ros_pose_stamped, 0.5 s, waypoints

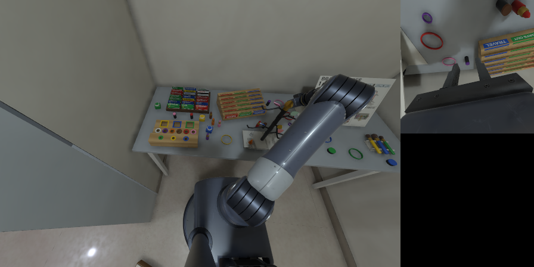R 590 -386 140, 50 13 -86, -26 97 0, 40. Base. Camera 11 151 742, 54 -1 -84, -1 -100 0
pose: {position: {x: 0.5896, y: -0.3865, z: 0.1405}, orientation: {x: -0.126, y: 0.955, z: 0.034, w: 0.265}}
gripper: {position: 0.0396}
base: {forward: 0.0000, left: 0.0000, turn_left: 0.000}

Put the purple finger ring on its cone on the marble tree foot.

pose: {position: {x: 0.5502, y: -0.4695, z: 0.0613}, orientation: {x: 0.036, y: 0.939, z: -0.016, w: 0.341}}
